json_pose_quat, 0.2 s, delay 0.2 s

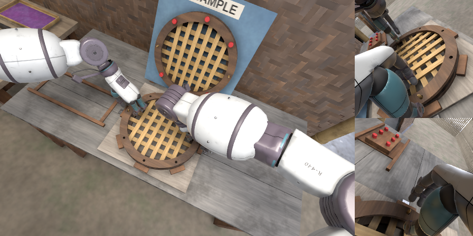R 685 -120 76, 3 -3 -100, -9 -100 3, 42, tips 21 27 153, 34 90 155, 9 89 154. L 703 192 78, 1 -2 -100, 8 100 -2, 42, tips 21 -26 153, 29 -89 154, 6 -89 155. Base. Camera 386 -57 729, 48 7 -87, 37 -92 13
{"right": {"position": [0.685, -0.120, 0.076], "rotation": [0.016, 0.999, -0.044, 0.014], "gripper": 0.042, "thumb": [0.021, 0.027, 0.153], "index": [0.034, 0.090, 0.155], "middle": [0.009, 0.089, 0.154]}, "left": {"position": [0.703, 0.192, 0.078], "rotation": [0.008, 0.041, 0.999, -0.012], "gripper": 0.042, "thumb": [0.021, -0.026, 0.153], "index": [0.029, -0.089, 0.154], "middle": [0.006, -0.089, 0.155]}, "base": [0.000, 0.000, 0.000]}

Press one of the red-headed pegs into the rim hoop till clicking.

{"right": {"position": [0.685, -0.122, 0.100], "rotation": [0.016, 0.999, -0.040, 0.014], "gripper": 0.034, "thumb": [0.021, 0.032, 0.153], "index": [0.034, 0.084, 0.154], "middle": [0.009, 0.085, 0.154]}, "left": {"position": [0.704, 0.192, 0.090], "index": [0.029, -0.088, 0.154], "middle": [0.006, -0.089, 0.154]}}
